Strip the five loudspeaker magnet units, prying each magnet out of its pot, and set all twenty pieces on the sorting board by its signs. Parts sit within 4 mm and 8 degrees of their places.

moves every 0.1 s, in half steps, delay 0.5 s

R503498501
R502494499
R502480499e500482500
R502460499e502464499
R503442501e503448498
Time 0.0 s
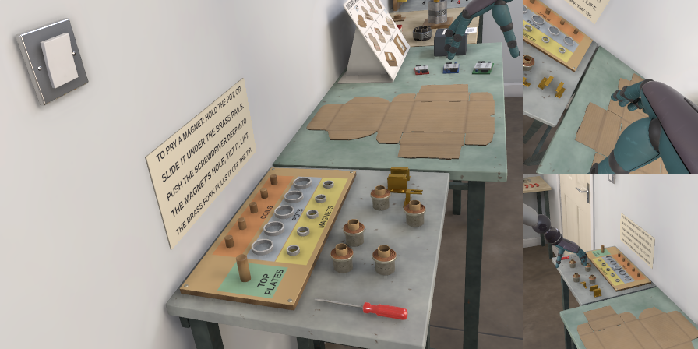C526 R598579509500600500411500545096t515488623i521606624m504606625r487607622l472604602e686473469

R503434501e504442495
R503436501e502442496
R503444501e498444501
R503460501e494450506
hold
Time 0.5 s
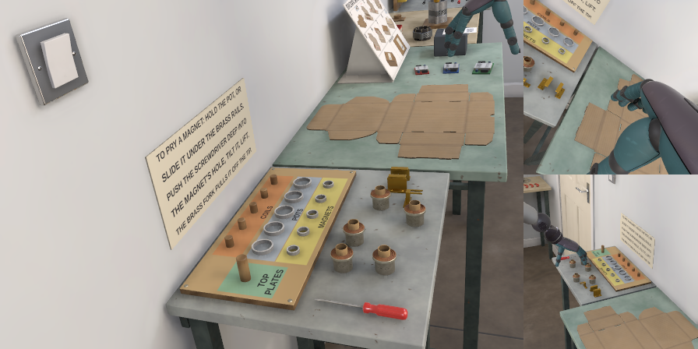C526 R598576509500600500410500545096t515488623i521606624m504606625r487607622l472604602e687468469

hold
hold
hold
R502498499
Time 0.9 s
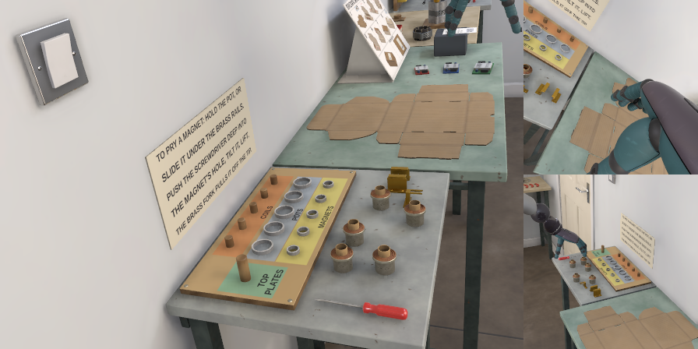C526 R598566509500600500411500545096t515488623i521606624m504606625r487607622l472604602e687459468

B503505500
B507514500
B513525500
B518535500
B523544500
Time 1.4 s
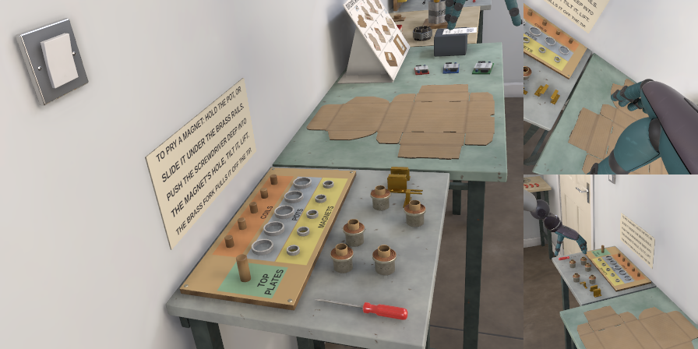C526 R598564509500600500411500545096t515488623i521606624m504606625r487607622l472604602e686457469

B527551500
B530556500
B532560499
B532562499
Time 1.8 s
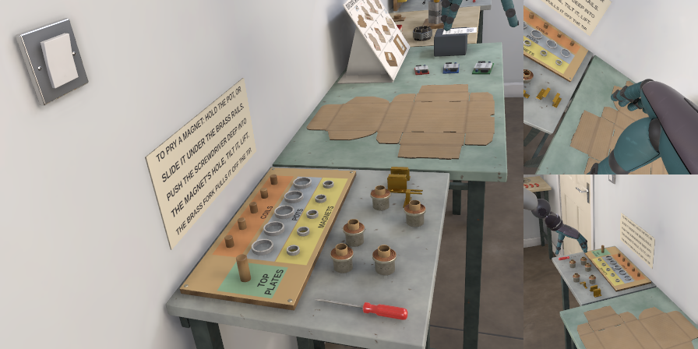C526 R593564505500600500411500545096t515488623i521606624m504606625r487607622l472604602e678457463

B532562500
B532561500
B531558500
B528553500
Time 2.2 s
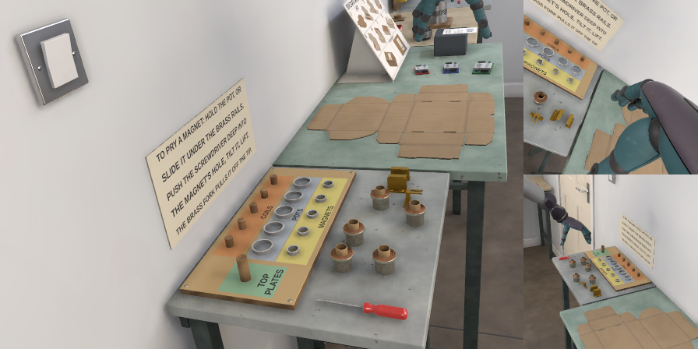C526 R573564491500600500411500545096t515488623i521606624m504606625r487607622l472604602e658457449

B524546500
B520538500
B515528500
B509518500
